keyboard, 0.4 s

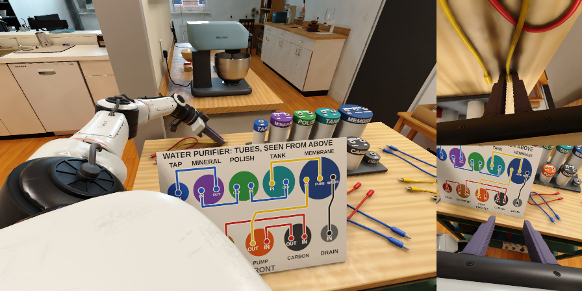R 266 236 46, -15 69 71, 98 0 21, 56. L 10 502 728, 64 74 19, -28 0 96, 12. Base. Head 59 36. Camera 519, 0 59 81, 100 0 0

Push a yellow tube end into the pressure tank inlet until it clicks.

L> a1 r18 s1 e1 x12
